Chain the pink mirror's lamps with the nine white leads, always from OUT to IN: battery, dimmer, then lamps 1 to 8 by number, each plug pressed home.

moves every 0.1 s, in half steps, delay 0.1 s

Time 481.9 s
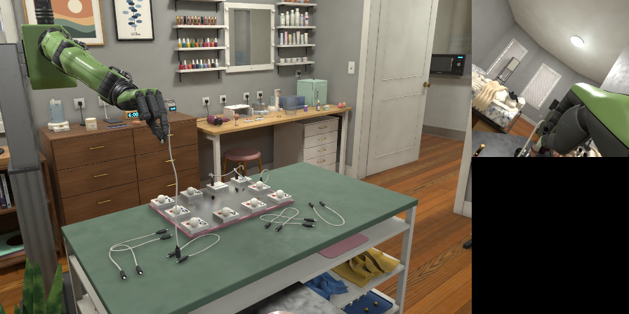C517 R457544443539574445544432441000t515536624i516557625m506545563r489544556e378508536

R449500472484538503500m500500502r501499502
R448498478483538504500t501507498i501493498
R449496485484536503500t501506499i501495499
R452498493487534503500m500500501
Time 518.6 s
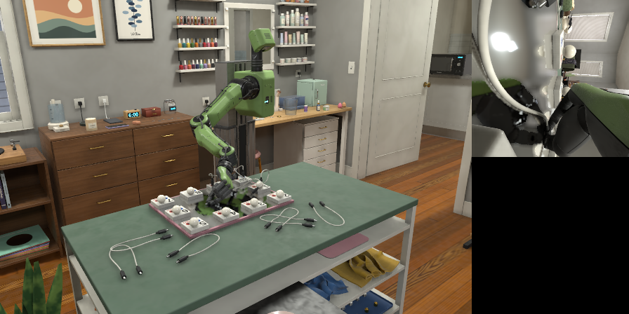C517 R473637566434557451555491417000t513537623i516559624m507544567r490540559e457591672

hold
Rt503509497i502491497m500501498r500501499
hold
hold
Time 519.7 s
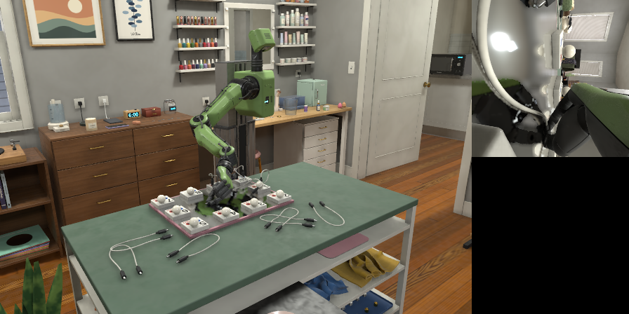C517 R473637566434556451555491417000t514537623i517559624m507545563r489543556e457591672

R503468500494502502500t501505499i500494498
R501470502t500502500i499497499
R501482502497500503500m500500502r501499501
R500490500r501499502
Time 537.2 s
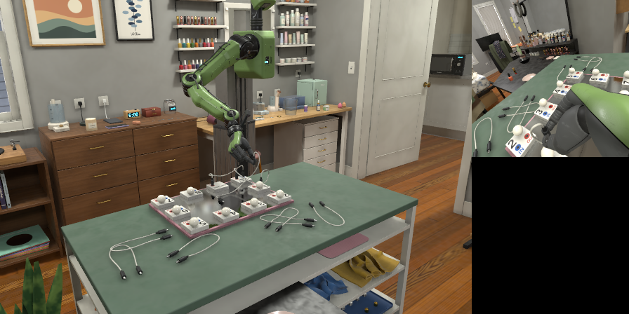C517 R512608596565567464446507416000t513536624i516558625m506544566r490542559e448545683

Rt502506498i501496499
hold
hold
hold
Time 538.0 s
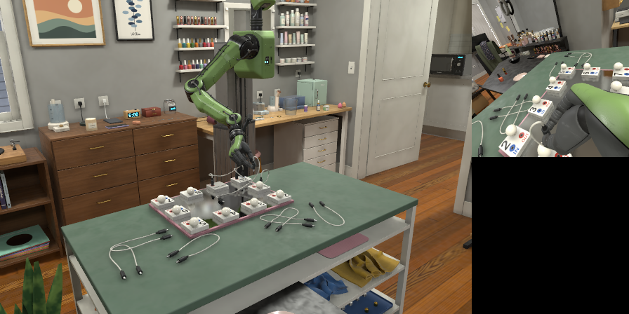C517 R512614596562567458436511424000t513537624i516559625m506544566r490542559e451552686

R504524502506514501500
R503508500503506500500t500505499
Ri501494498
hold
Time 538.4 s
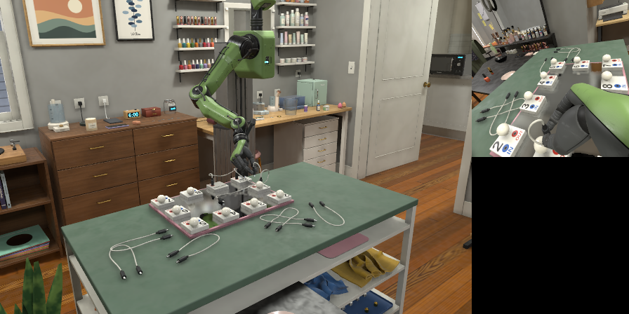C517 R512618596558568455430513430000t513537624i516559626m506544566r490542559e457559688

R500500500500498500500
R500500500497486503500
R499500496493474504500
R499498496491468505500
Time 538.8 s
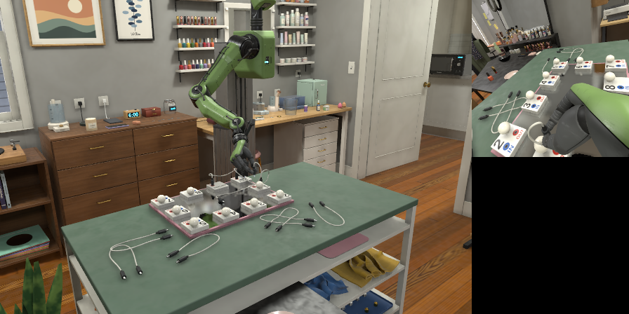C517 R513618596560568458434512426000t513536624i516558625m506544566r490542559e456558688

R497498497491468505500
R497500500491468505500
R497500500491470505500
R498500501494480502500
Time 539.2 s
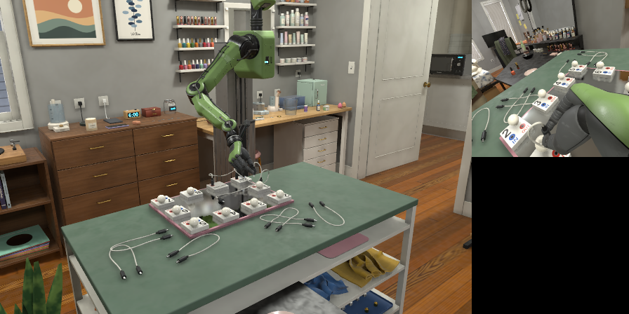C517 R512618596566568468453505412000t513536624i516558625m506544566r490542559e453555687

hold
hold
hold
R503508500504514499500
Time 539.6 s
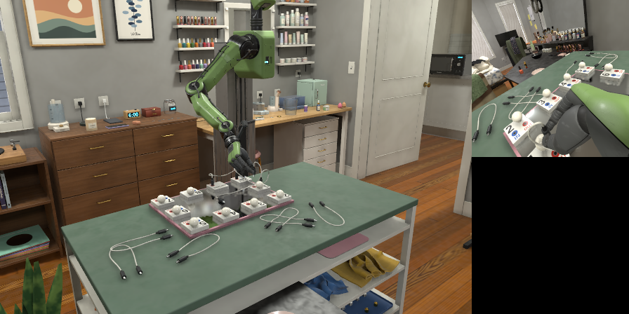C517 R512618596567568471458503409000t513536624i516558625m506544566r490542559e452554687

R503516500509526498500
R504522505510532497500
R504522505510530497500
R504526505
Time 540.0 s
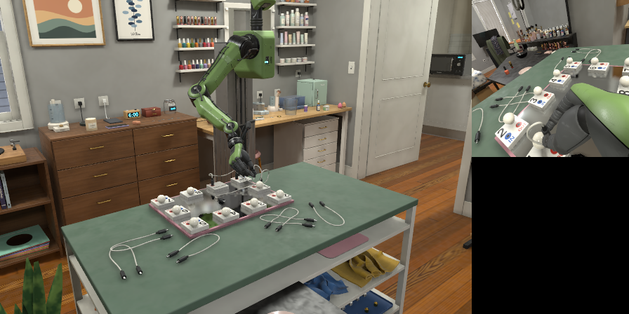C517 R512622596563569464443509418000t513536624i516558625m506544566r490542559e455558688

R501532502503502500500
R498528501
R497520500500496500500
R500510500
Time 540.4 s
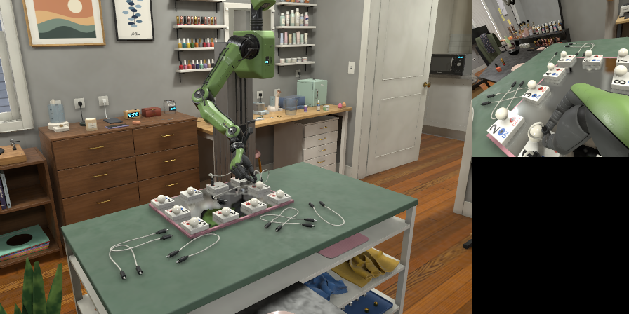C517 R513627596562569463441511420000t513536624i516558625m506544566r490542559e459563690

hold
hold
hold
R498492501501506502500
R498482501503512500500
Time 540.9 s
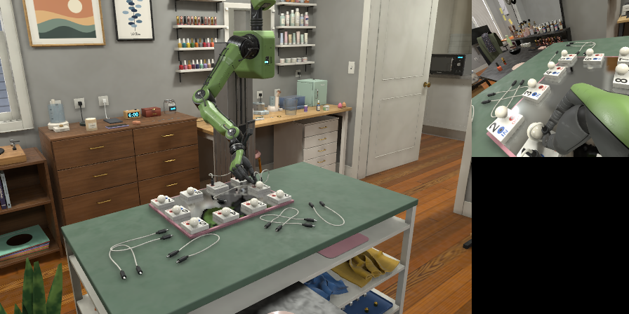C517 R513628596563569464442511420000t513536624i516558625m506544566r490542559e460563690

R500468500503514500500
R497462500500514500500
R491466492500514500500
R483482486500514500500
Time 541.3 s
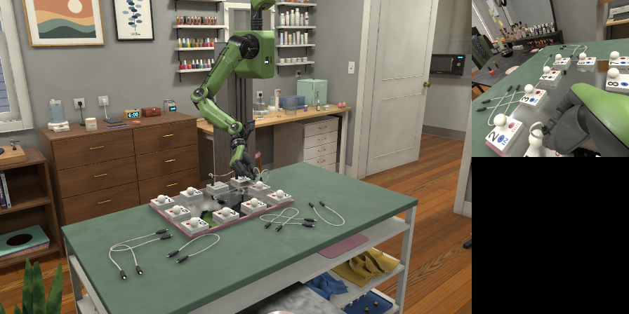C517 R512623596559570459435512425000t513536624i516558625m506544566r490542559e458561689

R478498479500512500500
R477510478500508500500
R483522483500502500500
R490528488500496500500
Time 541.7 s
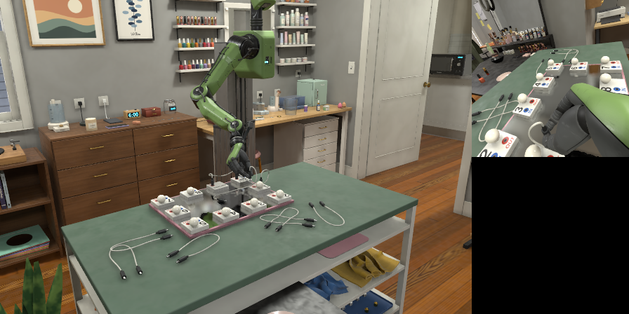C517 R508622592555570454429512431000t513536624i516558625m506544566r490542559e458560688

R497528497500492500500
R504522502500492500500
R510514510500492500500
R516506513500492500500
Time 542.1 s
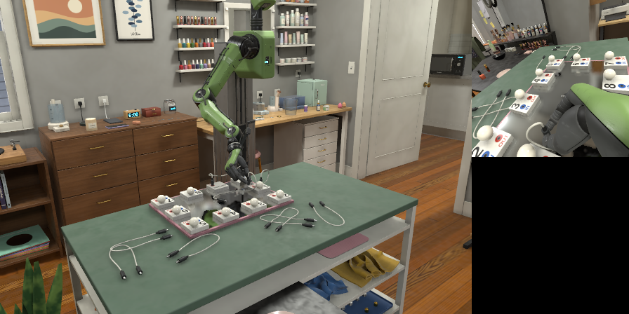C517 R507627591557570457432512428000t513536624i516558625m506544566r490542559e461563688

R517502517500492500500
R517500517500492500500
R516502516500492500500
R513502513500494500500
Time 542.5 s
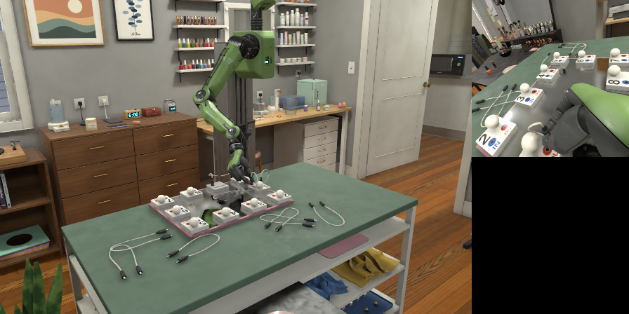C517 R510628594560570460436512424000t513536624i516558625m506544566r490542559e461563689

R508502509500496500500
R505500506
R503500503500498500500
hold
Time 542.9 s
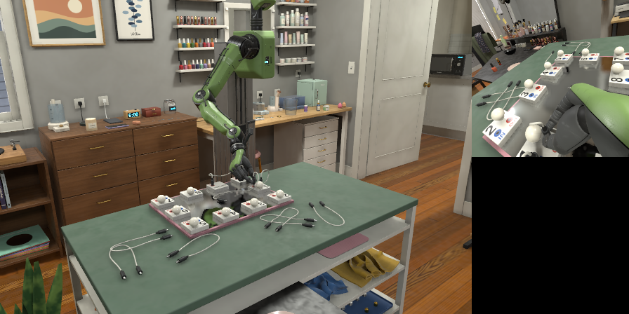C517 R512628596561570462438512422000t513536624i516558625m506544566r490542559e460564690

R500500500
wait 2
R502500499497494503500
R502502499495488504500
R500504500497490503500
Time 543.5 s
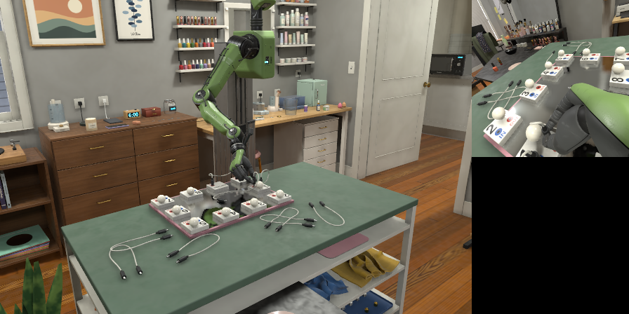C517 R512629596561570463440511421000t513536624i516558625m506544566r490542559e460564690

R500504500
R500504500500498500500
R500504500
hold
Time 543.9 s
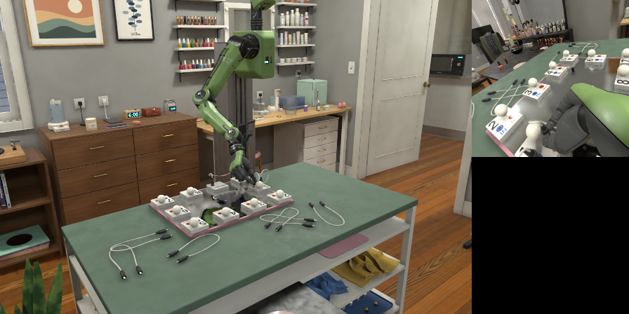C517 R512629596562570465443509418000t513537624i516558625m506544566r490542559e461564690

hold
Rt502507498i501494499
Rt502509497i501493498m500501499r500501499
Rt501511496i501490497m500501498r500501498
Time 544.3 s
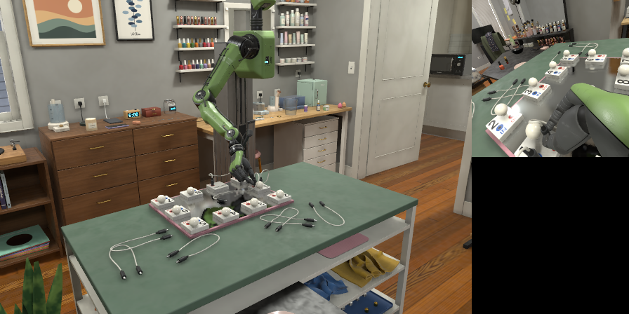C517 R512630596562570465444509418000t513537624i516558625m506544566r490542559e461564690

Rt502515495i502486495
R501502502t501509497i501491497m500500498r500501498
R501504502t502511496i502489496
R501506502t501509497i501491497
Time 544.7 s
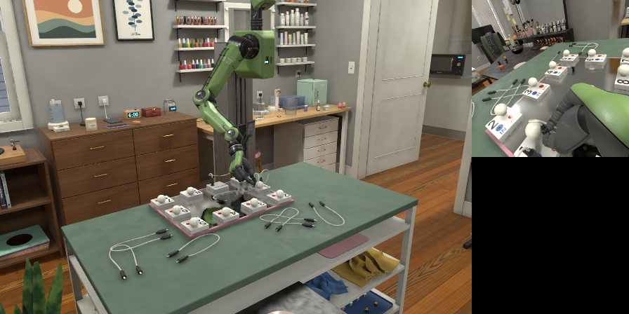C517 R512630596562570465444509418000t513538624i516558625m506545564r490543557e461564690

R500508500500498500500t501511496i501489496
R500508500t502513496i502488496
Rt502515495i503486495
Rt501512496i502489496
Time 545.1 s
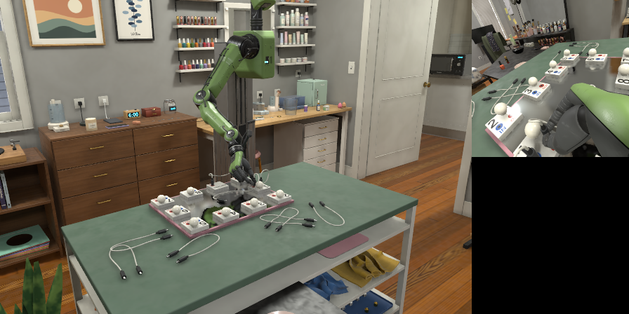C517 R512630596563570465444509417000t514537624i516557625m506545563r490543556e461564690

Rt500504499i500496499
R503502500t500499500i499501500
R504498499501502502500t500497500i499502500
R506492498t500496500i499503500
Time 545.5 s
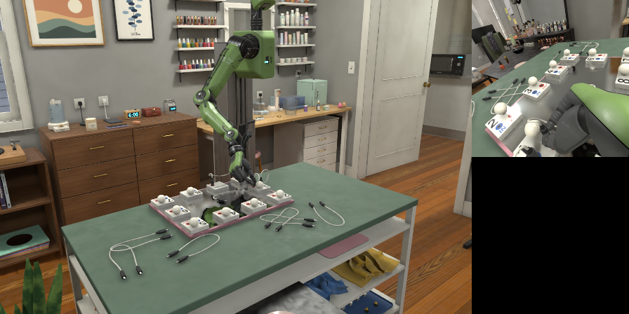C517 R512630596562570465444509418000t514537624i516558626m506545563r490543556e461564691

R504490499500502500500t500494500i499505500m500500502r500498504
Rt501495500i499504500m500499507r500497506
R500498500m500500505r500497507
Rm500500503r500499505
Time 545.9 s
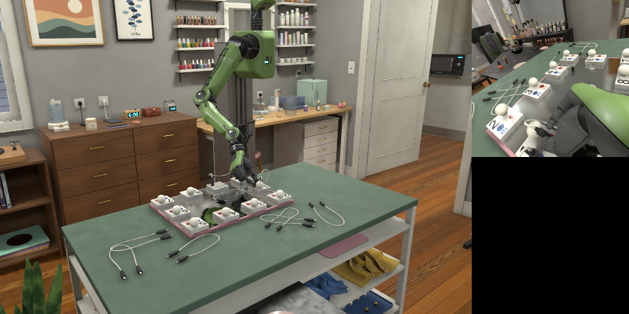C517 R513629596562570465443509418007t514532624i515563625m506544566r490541559e461564690

Ri500501500m500500502r500500504
Rt500499501m500500502
R501502502t501502500i501497499m500500505
R503508500t501507499i501492498m500500502r500500499
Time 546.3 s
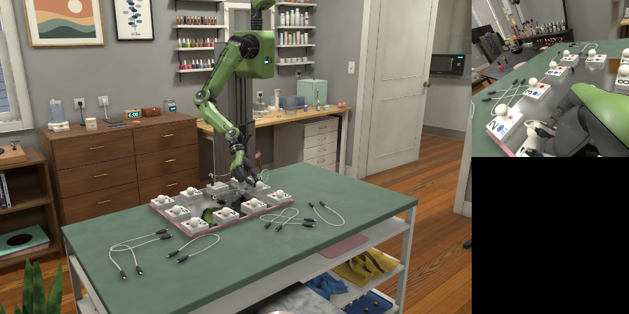C517 R513629596562570465443509418009t515530624i515565625m506544570r490540565e461564690

R506510498500498500500t501502500i500498500m500500503r500500501
R509508498t500504499i500497499m500500501r500500499
R507506499t500499500i500502500m500500502r500500501
Rt499498501i499502501
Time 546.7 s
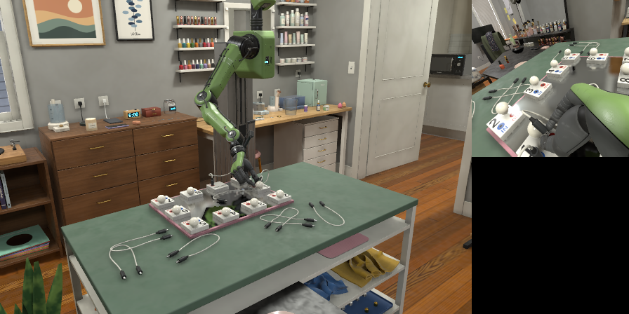C517 R514631596562570465444509418003t515534624i516560625m506544573r490540566e463565690

hold
hold
Rt500506500i500495500
Ri501494500
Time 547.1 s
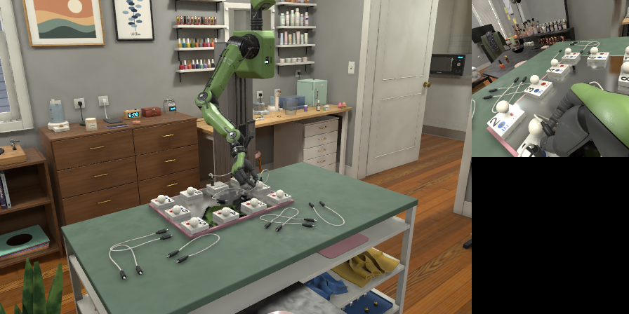C517 R514631596562570465444509418006t515532625i515562626m506544574r490540566e463566690

Rt501506500i501494500
Rt500502499i500497499
Rt501506498i501494498m500500498r500500499
Rt501510496i502490496m500500497r500500497
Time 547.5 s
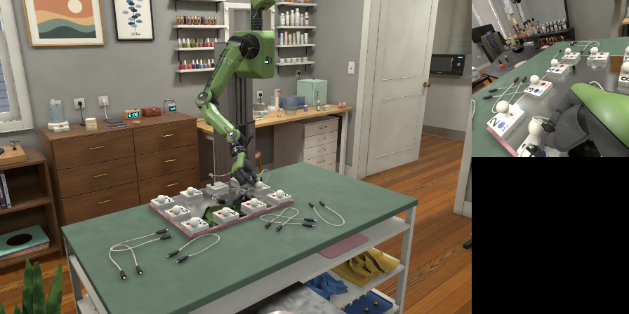C517 R514631596562570465444509418000t515538625i516557626m506544574r490540566e463566690

Rt501511497i502490497m500500497
Ri501492497m500500497r500500497
Rm500500497r500500497
Rt501506498i501494498m500500497r500500497
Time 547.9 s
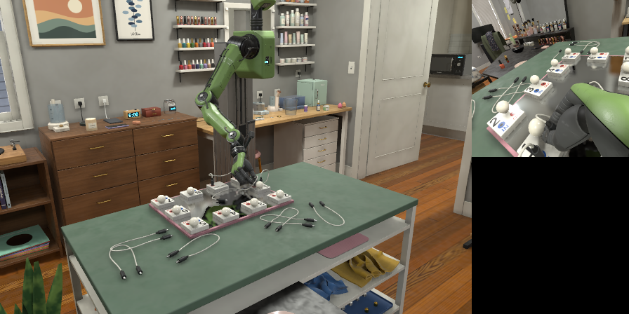C517 R514631596562570465444509418000t516542623i517553624m506544571r490540563e463566690

Rm500500497r500500497
Rm500500497r500501497
Rt500507498i501493498m500500497
Ri501493497m500500497r500501498
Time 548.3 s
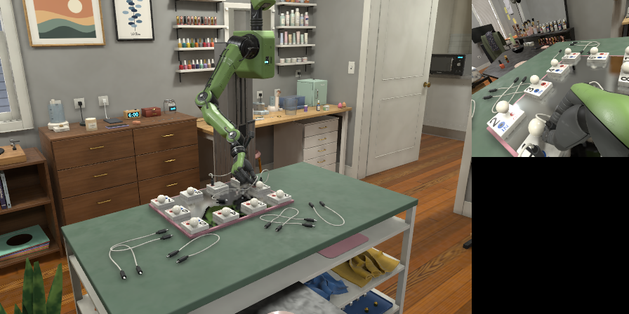C517 R514631596562570465444509418000t516542623i517553625m507544567r490541558e463566690

Ri501492497m500500497r500501498
Rt501508497m500501498
R503500500i501492497r500501499
R504504499m500501499
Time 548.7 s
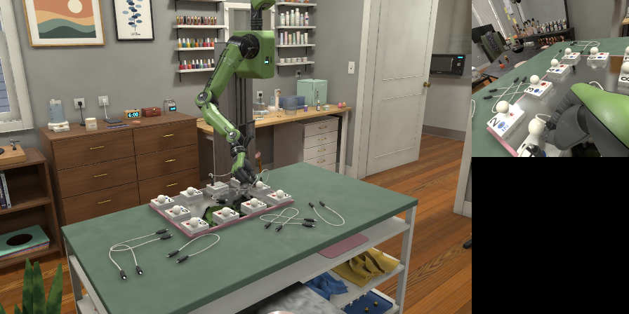C517 R514631596562570465444509418000t515542624i517553625m507545563r490542556e463566690

Rt501504499i501496499
Rt500500501i500501500m500499500r500499500
Rt500499500i500502500
Rt500498500i500503500
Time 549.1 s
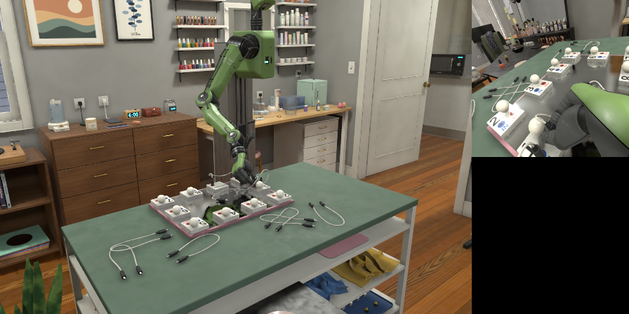C517 R514632596562570465444509418000t515540625i517553625m507545563r490542556e464566691

Rt500497499i499505500
Rt500493500i499509501m500500502r500500503
Rt500493500i498511501m500497504r500499505
Ri498510501m500499507r500499506
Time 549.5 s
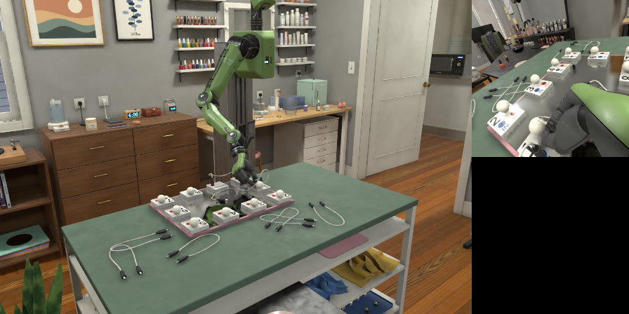C517 R515632596562570465444509418001t515536624i516559625m507544564r490542558e464566690

Rt500497500m500500504r500499506
Ri500499500m500500504
Rt500497500i500498500m500500502r500500503
R498500501m500500502
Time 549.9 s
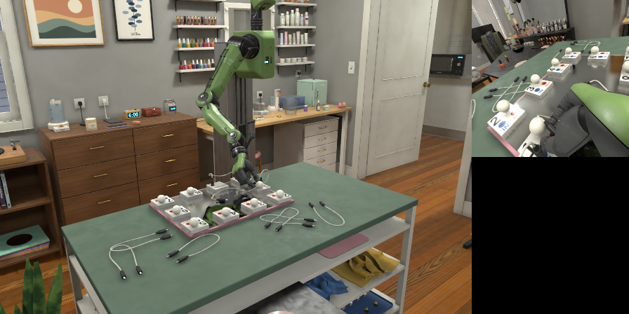C517 R515632596562570465444509418007t515532624i515566625m507542570r490540565e464566690

R491492505m499500502
R482480510
R475468513t500498501m500501502
R472460516
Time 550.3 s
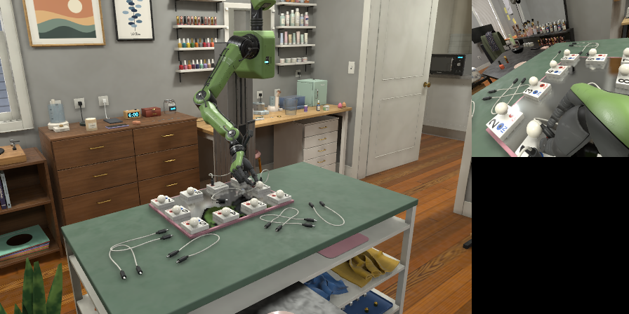C517 R512629597562570465444509418009t515530624i515565625m506542572r490540566e461564690

R472448516t500499500i500501500
R476436515m500501501
R482430512500500503500
R488428510
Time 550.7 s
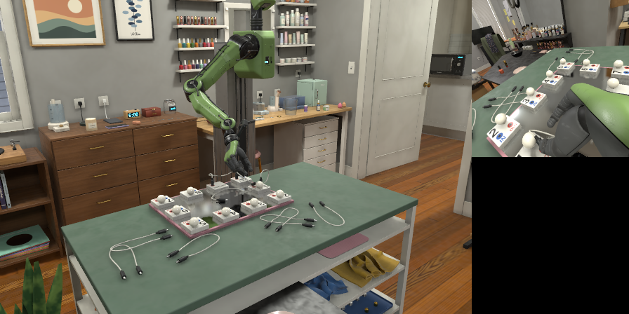C517 R507618599562570465444509418011t515528624i515566625m507543574r490540566e450552688

R494444508501500502500
R498470504
hold
hold
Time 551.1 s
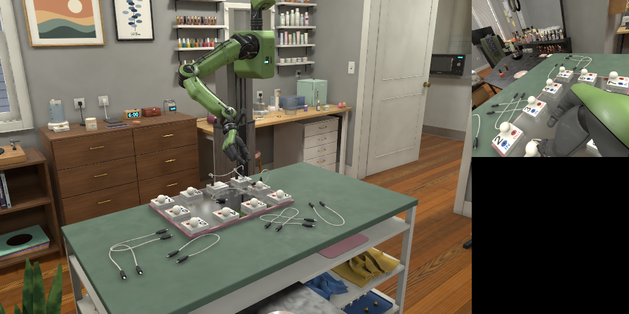C517 R505609601561571465443509418012t515528624i515566625m507544574r490540566e445535680

hold
R515482487490504510500
R528462471484510521500
R536450462483514527500
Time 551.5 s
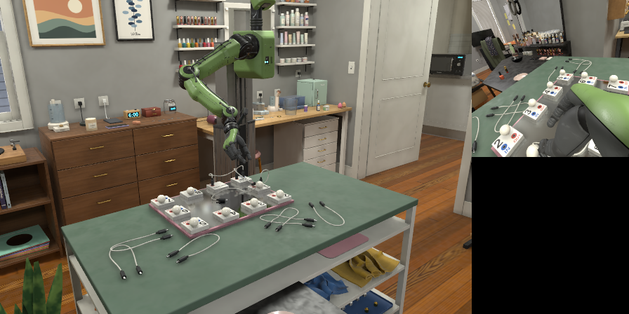C517 R507606599557573462442503419012t515528624i515566625m507544574r490540566e445536681

R535446461486514527500
R532442460492516528500
R526440460498518525500
R526442463504518523500
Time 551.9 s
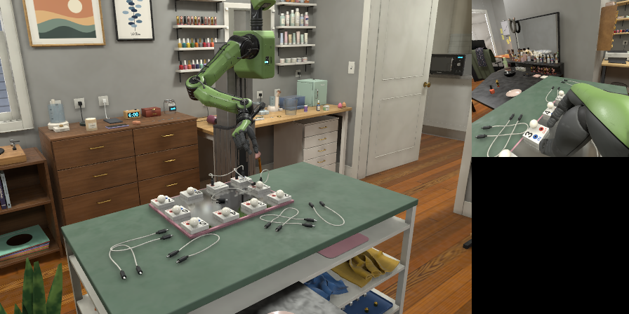C517 R513596590537579451434485426012t515528624i515566625m507544574r490540566e454548680

R526444468509518521500
R526452475517516520500
R526462481524514516500
R528474490530510514500
